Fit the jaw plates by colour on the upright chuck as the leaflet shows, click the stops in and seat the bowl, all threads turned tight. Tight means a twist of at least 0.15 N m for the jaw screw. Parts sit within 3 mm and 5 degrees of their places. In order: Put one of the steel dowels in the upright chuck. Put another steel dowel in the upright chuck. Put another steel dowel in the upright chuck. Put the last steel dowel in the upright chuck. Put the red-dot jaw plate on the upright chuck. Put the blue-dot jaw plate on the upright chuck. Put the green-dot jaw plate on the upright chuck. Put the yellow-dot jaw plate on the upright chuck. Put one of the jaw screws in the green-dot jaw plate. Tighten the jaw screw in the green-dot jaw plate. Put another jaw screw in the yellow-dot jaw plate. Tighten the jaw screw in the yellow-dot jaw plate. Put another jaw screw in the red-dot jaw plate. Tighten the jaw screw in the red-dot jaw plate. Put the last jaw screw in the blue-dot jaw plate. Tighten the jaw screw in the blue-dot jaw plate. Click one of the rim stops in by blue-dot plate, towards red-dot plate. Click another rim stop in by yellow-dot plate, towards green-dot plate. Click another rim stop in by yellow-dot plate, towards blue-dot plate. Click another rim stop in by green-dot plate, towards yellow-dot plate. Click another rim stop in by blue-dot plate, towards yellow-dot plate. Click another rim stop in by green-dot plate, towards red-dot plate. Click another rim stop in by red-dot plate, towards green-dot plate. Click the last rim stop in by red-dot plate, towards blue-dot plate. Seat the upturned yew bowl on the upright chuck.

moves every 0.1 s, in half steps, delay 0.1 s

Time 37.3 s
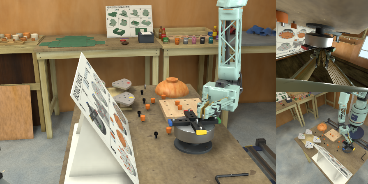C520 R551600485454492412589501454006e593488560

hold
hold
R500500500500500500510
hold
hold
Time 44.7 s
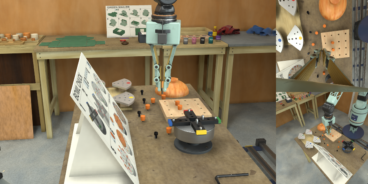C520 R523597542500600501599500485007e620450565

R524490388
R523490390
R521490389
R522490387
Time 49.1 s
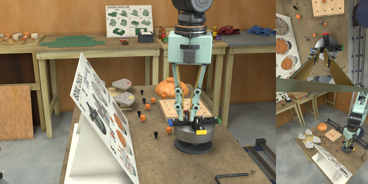C520 R536597478500600500599500485018e626457531

R499462517500482500500
R499470532500470500500
R496486549500460500500
R495498559501452498504
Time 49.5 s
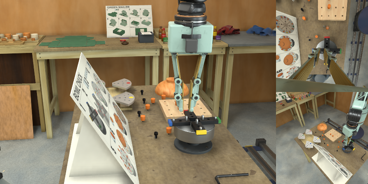C520 R536591483499600500600501501018e628454534

R494508563501446498500
R495510564501442498500
R495508564500440500500
R495512564500440500500
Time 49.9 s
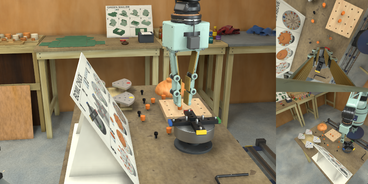C520 R535592496500600500592500539022e628451541

R494516561502440501500
R495524559503440499500
R496534553503440499500
R496546549503442499500
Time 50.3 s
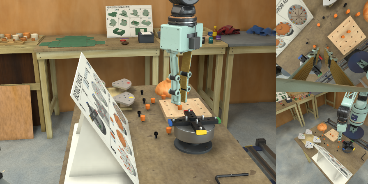C520 R534596508500600499567500574022e626449547

R498554534502446501500
R498556523500452500500
R500550515500464500500
R499542508502476501500
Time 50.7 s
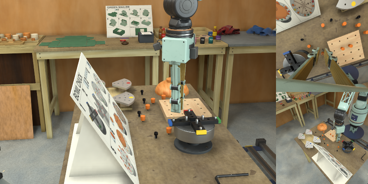C520 R533607515501600499535500594022e622452550

R502528501
R501516498
hold
hold
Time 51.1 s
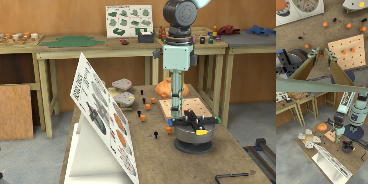C520 R533612515500600500528500596022e620455549

hold
R502510501
R501522503
R499524502
R500516500
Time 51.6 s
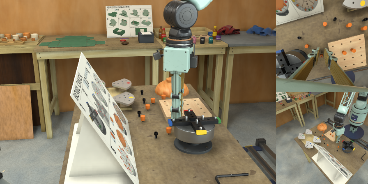C520 R533614516500600500528500596022e619456549

R500510500
hold
hold
R500500500500498500478
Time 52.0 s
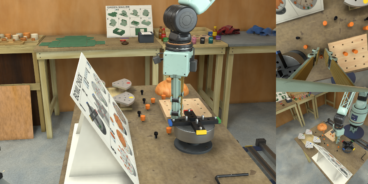C520 R533617516500600500528500596022e618457548

hold
hold
hold
hold
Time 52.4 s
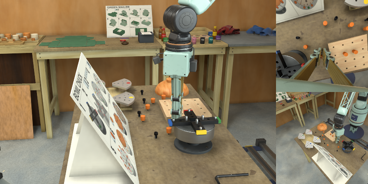C520 R533617516500600500527500596007e618457548

hold
R500496500
R501480498
R502458496
R503434488
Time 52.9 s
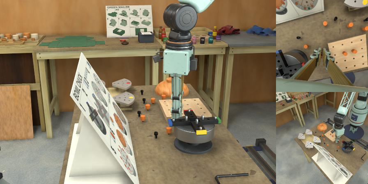C520 R533614516500600500527500596006e618456549

R504418477
R510412458
R514414440
R517428422
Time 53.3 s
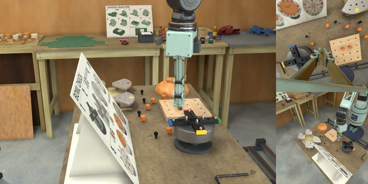C520 R535598510499600500528500596006e625449548

R520444412
R520464417
R517482429498500499500
R512510448
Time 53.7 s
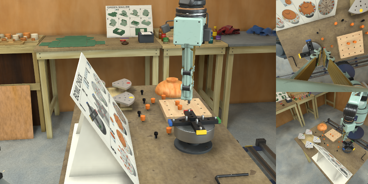C520 R539587493500600501528499596006e631447541

R507530466
R503536484
R501530494
R500518500
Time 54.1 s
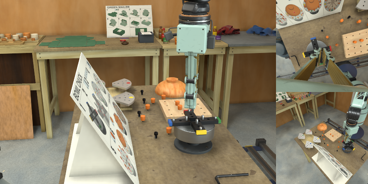C520 R540592487500600501528499596006e630450536

hold
hold
hold
hold
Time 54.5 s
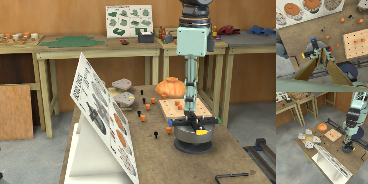C520 R540594487500600500528500596006e630451536

R500502500
R500506500
R500508500
R500508500
R500508500
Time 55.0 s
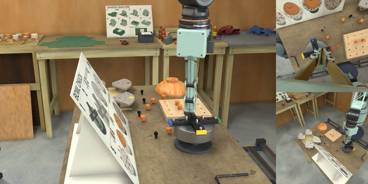C520 R540595487500600500528500596006e630451536

R500510500
R500512500
R500510500
R500510500
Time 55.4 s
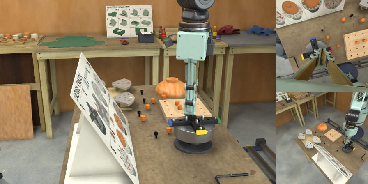C520 R540597487500600500528500596006e629452536

R500510500
hold
R500500500
hold
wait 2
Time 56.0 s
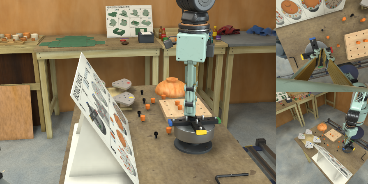C520 R540598487500600500528500596006e629452536

hold
hold
R500500500500500500511
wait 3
R500498500
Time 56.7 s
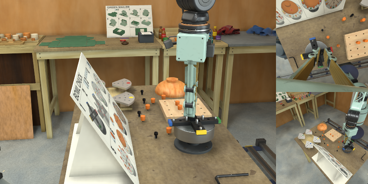C520 R540598487500600500528500596018e629452535

R500482500
R501466503500502500500
R502464514500504500500
R501478531500508500500
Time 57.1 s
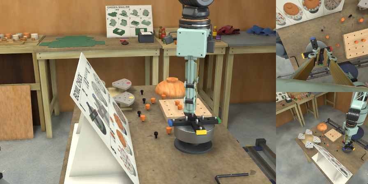C520 R540593487500600500528500596018e630451536

R501492555500512500500
R502498573500514500514
R503502587500518500500
R504512589501520498500
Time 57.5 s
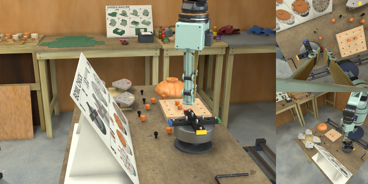C520 R541592499499600500536501593019e631446542

R504532574501520498500
R503550552501518498500
R501568527503516499500
R500576511503516499500
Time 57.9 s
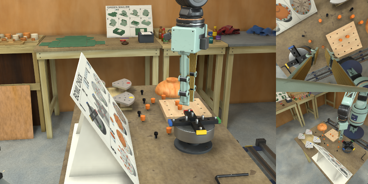C520 R541599513500600499549501587032e630445550

R500568500502512501500
R500550500
R502528501501502503500
R500514500
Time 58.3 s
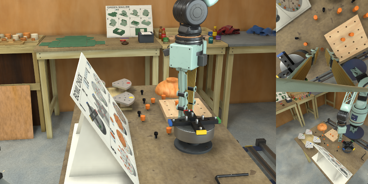C520 R541612513500600500555500584032e624451548

hold
R499500497500500500500
R500500500
R500500500
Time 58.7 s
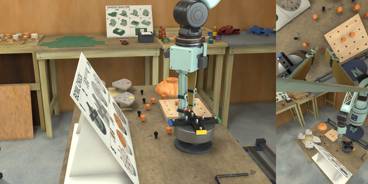C520 R541613513500600500555500583032e624451548

R500502500
R500516500
R500532500
R500536500
R503528499
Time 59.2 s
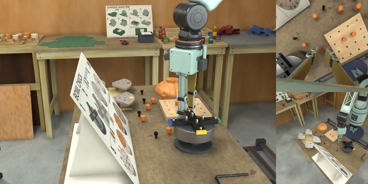C520 R541616513500600500555500583032e622453547

R503516499
R500510500
hold
hold
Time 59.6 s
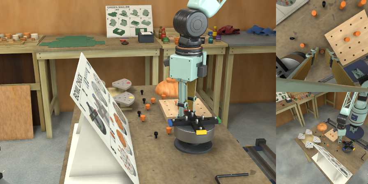C520 R541620513500600500555500583032e621455546

R500500500500500500468
hold
hold
hold
